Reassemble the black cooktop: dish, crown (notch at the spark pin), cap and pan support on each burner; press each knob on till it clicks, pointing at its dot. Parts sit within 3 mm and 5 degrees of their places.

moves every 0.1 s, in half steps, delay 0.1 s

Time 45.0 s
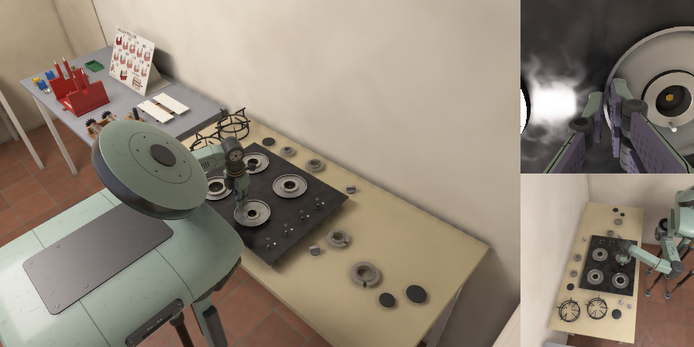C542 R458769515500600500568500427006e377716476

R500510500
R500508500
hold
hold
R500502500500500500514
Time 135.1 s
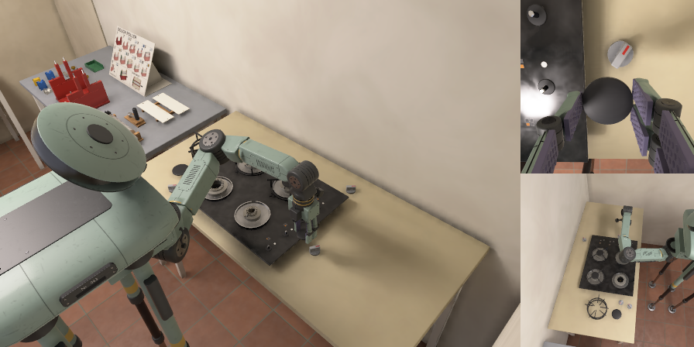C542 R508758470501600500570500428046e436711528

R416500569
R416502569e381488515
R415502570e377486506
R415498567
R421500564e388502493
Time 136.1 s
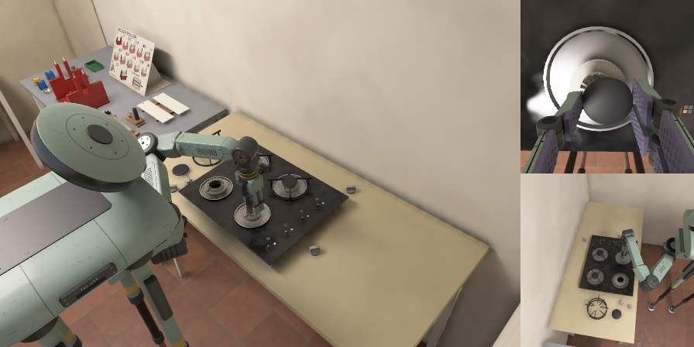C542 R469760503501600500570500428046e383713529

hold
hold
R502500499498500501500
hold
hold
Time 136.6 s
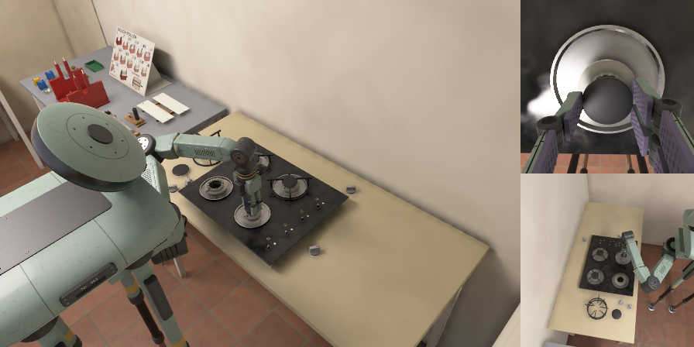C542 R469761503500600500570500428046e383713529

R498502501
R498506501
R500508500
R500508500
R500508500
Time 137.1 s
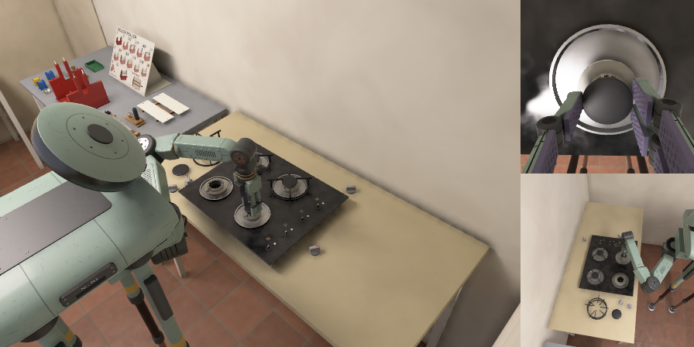C542 R469762503500600500570500428046e383714529

R500508500
R500508500
R500508500
R500506500
hold
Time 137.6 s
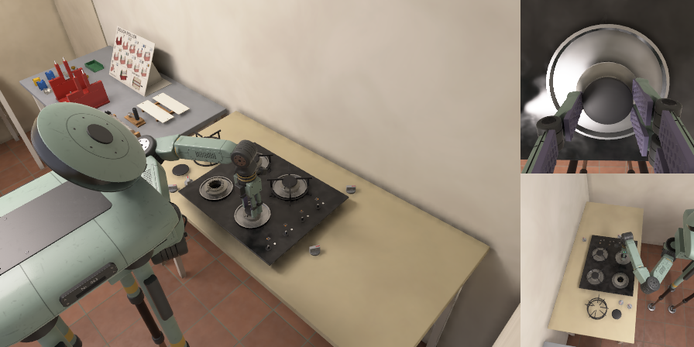C542 R468765503500600500570500428046e383715529

R500500500
hold
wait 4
R501498502500500500540
R501498502500500500540
R500498500500500500540
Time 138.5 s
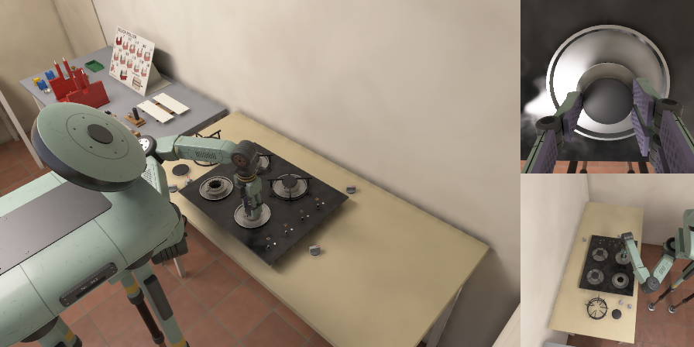C542 R469764504500600500570500428052e383715529

R500496500
R496488505
R488482511
R471482527
R455486544e440490475
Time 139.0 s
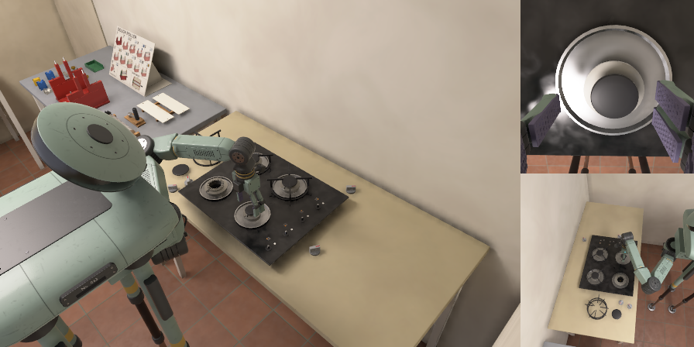C542 R465761507500600500570500428087e379714528

R441494560e424484463
R431498570e420498460
R426500575e423512461
R426500575e431494455
R425500573e439488453
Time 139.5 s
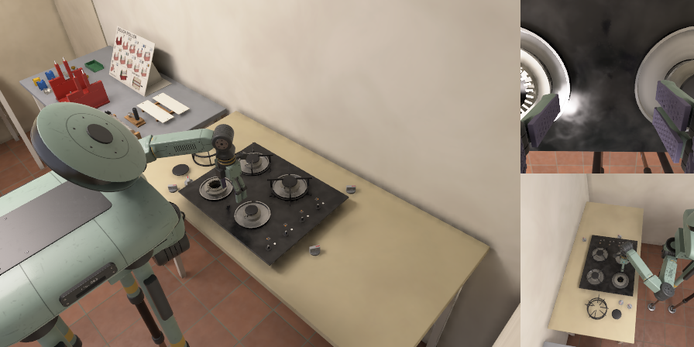C542 R448760525500600499569499428087e359713517

R425500576
R426500575
R425500576e462484461
R425500576e470476464
R427500572
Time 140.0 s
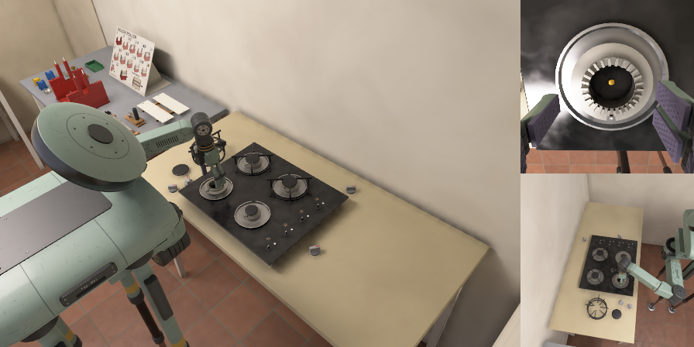C542 R427760546500600500570499428087e347712507

R426500575
R426500575
R426500575
R428500574
R426502575
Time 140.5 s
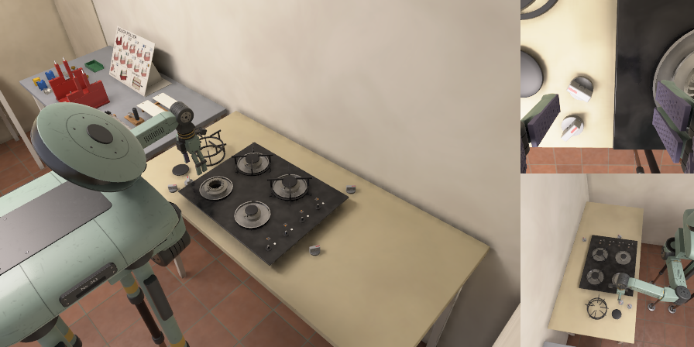C542 R407760567501600500570499428087e343715504

R430506573
R434520568
R440536563
R454550549
R473552530
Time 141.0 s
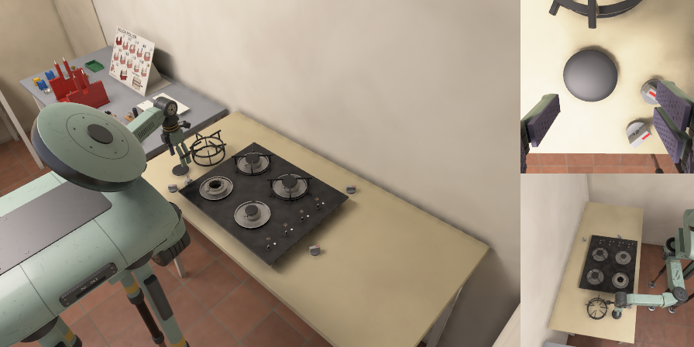C542 R390767584500600499570499428087e345719507

R490538515
R500520504
hold
R502502499500500500500
hold
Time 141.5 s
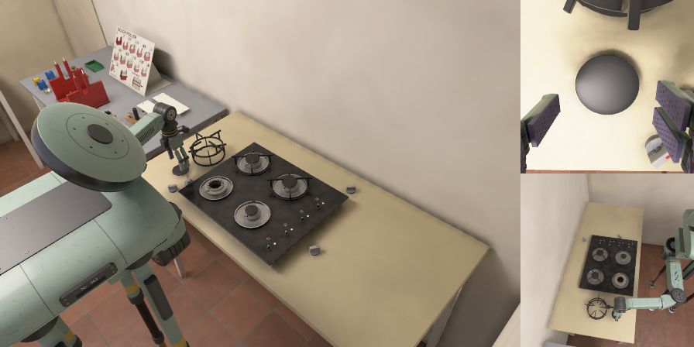C542 R388773586500600500570500428087e345722507

R501500502
hold
hold
R500504500
R500510500
R501522502
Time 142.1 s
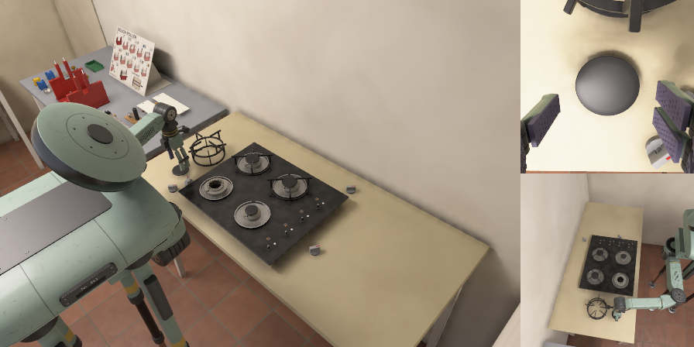C542 R388774586500600500570500428087e345722508

R501532502
R501536502
R500534500
R500526500
R500514500
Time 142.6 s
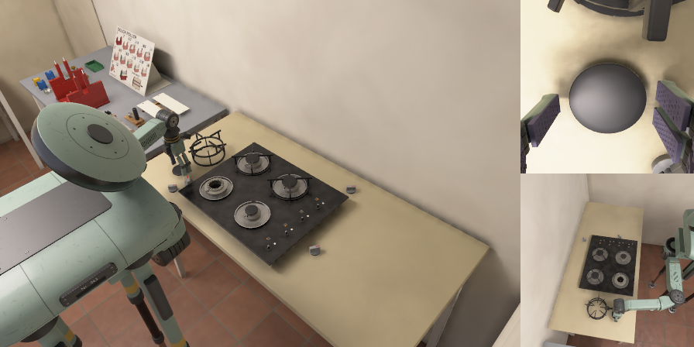C542 R388782586500600500570500428087e344727508

hold
hold
hold
R500500500500500500475
hold
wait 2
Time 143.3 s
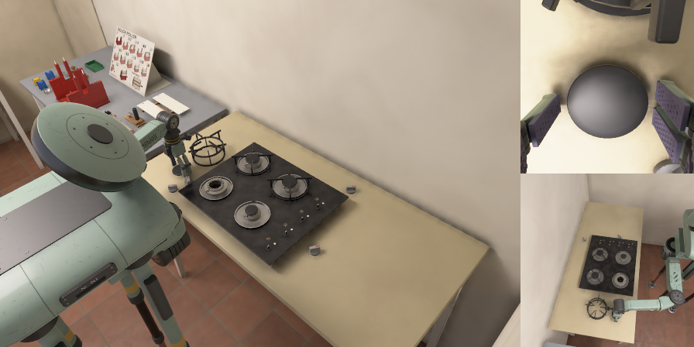C542 R388783586500600500570500428081e344727508

hold
hold
hold
hold
R500496500
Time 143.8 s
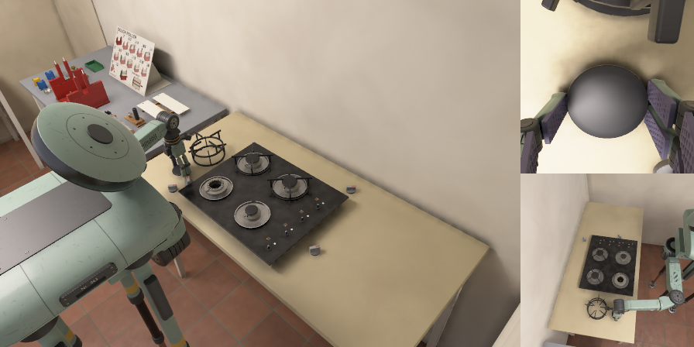C542 R389783586500600500570500428072e344727508

R500488500
R506466495
R517440484
R531426468
R547422453
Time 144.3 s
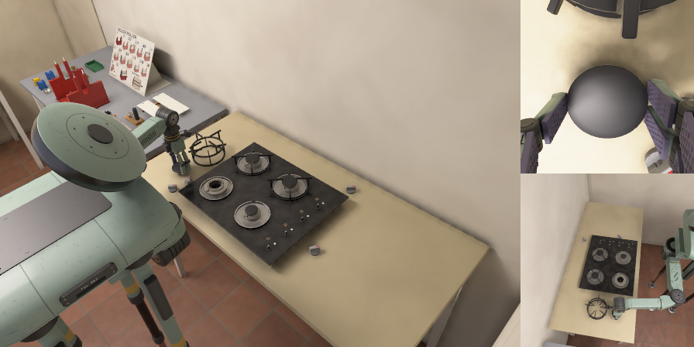C542 R391774584500600500570500428072e344721507

R558432442
R566446436
R572464431e504482498
R575482424e503492501
R579494422
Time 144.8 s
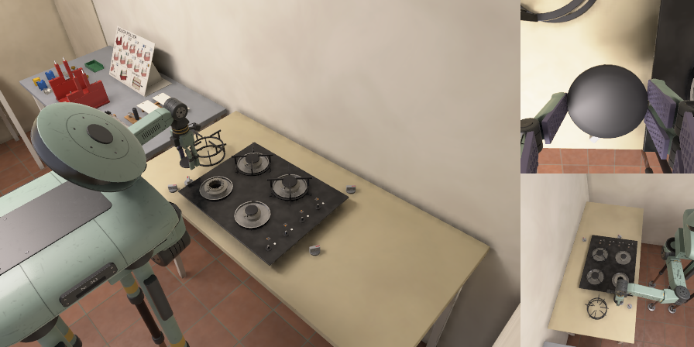C542 R408759567500600501570501428072e344714505

R581500421
R577502423
R575504427
R563508440
R545514456
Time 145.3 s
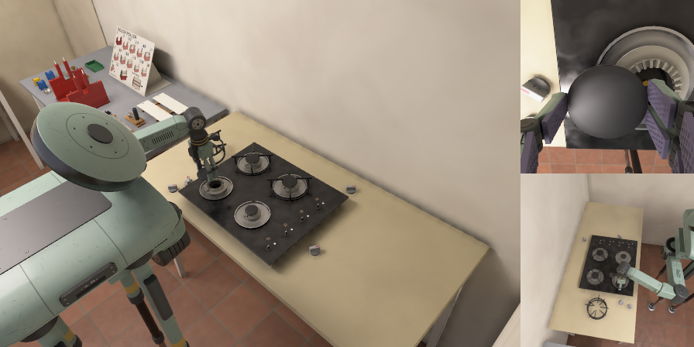C542 R428759546500600500570500428072e348711508

R525514475
R511510490
hold
hold
hold
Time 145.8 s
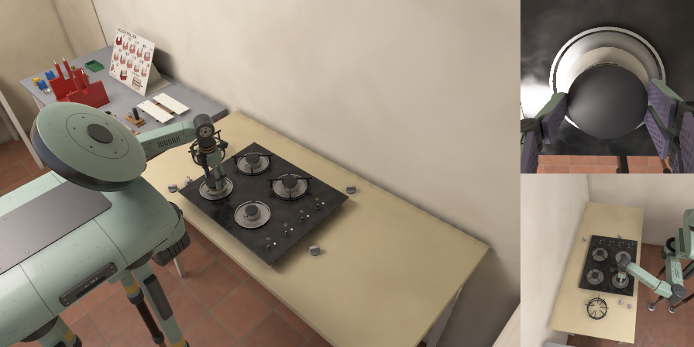C542 R433762542500600500570500428072e349711509

R500502500
R501506502
R501510502
R501510502
R500508500
R500508500
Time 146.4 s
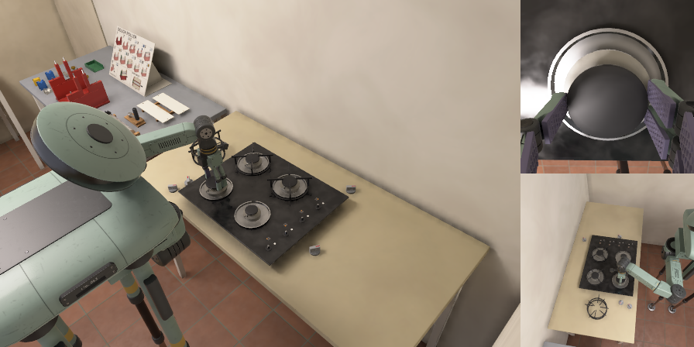C542 R433764542500600500569500428072e349712509

R500508500
R500508500
R500506500
hold
hold
R500502500501500502512
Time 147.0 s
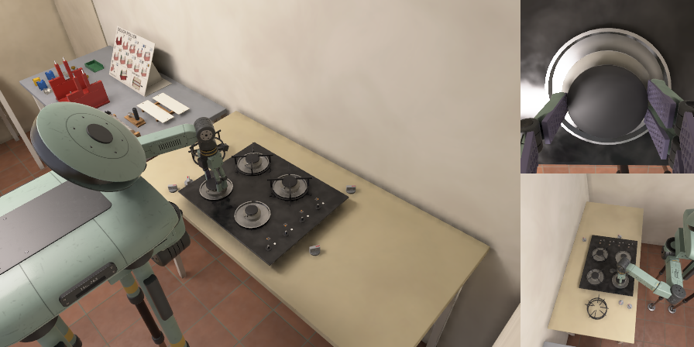C542 R433766542500600500570500428072e349713509

hold
R500498500
R500494500
R500488500
R499480503500502500500
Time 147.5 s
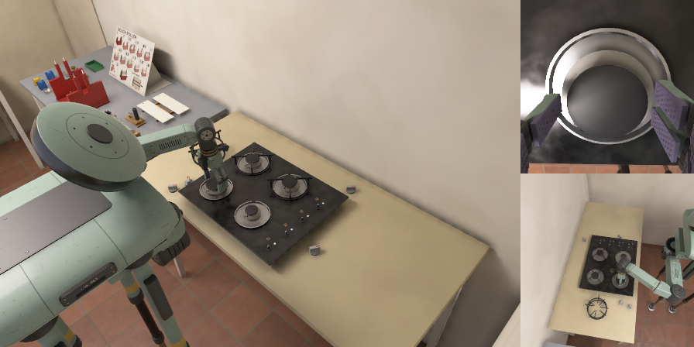C542 R433765542499600500569500428084e349712509

R498456513500510500500
R496434527500520500500
R494432548500536500500
R492448565500550500500
R489470578500560500500e526486516
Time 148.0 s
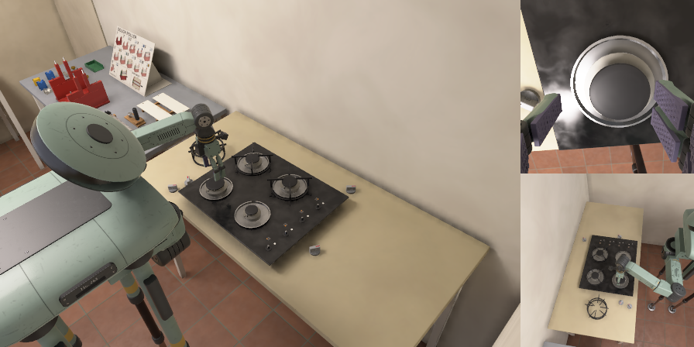C542 R432751550500600500553500415084e353709512

R486488584500564500500e527490517
R487496586500566500500e532506526
R488502585500564500500e533512528
R487504583503564501500e534494521
R486502584503566501500e538490521
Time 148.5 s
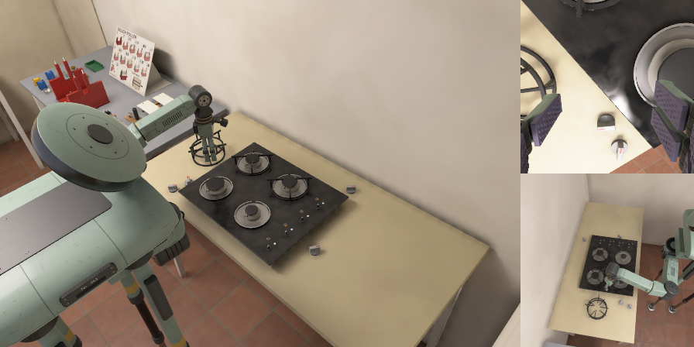C542 R429748573500600499496499400084e362708518

R487498586503564501500
R488500585502562499500
R488506581502562499500
R487508575503558501500
R490512557503544501500
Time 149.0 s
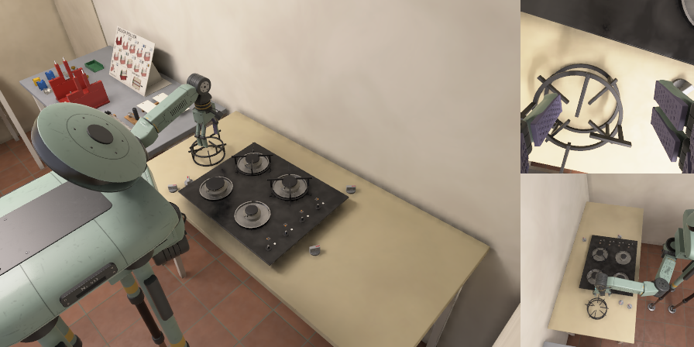C542 R425749595501600499440500420084e375710525

R494516537501526502500
R499514519501514502500
hold
R498502501503500501500
hold
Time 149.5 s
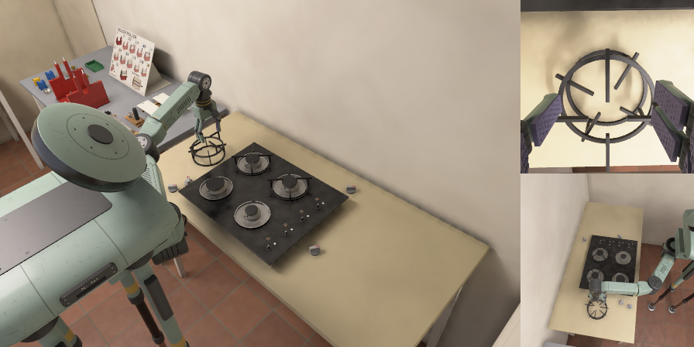C542 R424751602500600499426500432084e379712527

hold
hold
R500500500500500500460
R500502500500500500460
R500502500500500500460
R500502500500500500460
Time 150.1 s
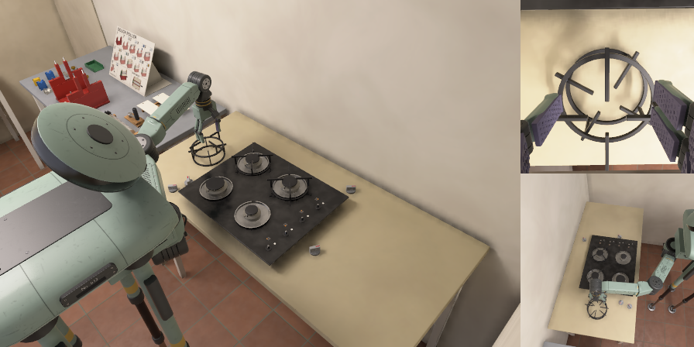C542 R424752602500600500427500432077e379712527

R500500500500500500460
R500500500500500500460
R500500500500500500464
hold
hold
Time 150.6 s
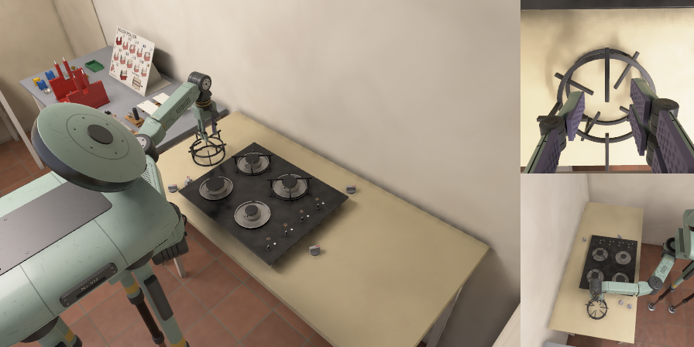C542 R424752602500600500427500432034e379712527

hold
hold
hold
R500502500
R500506500
R498512501
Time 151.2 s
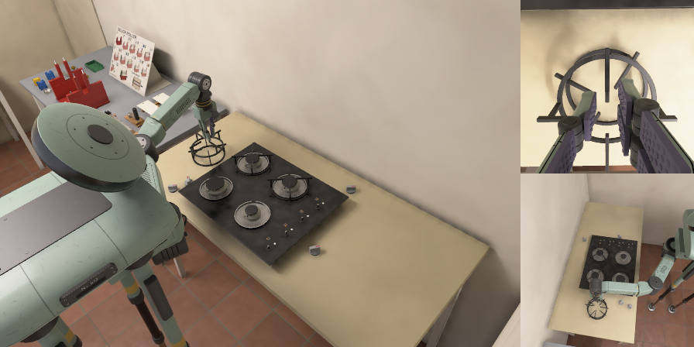C542 R424752602500600500427500432020e379712527

R498518501
R500520500
R500524500
R500524500
R500522500
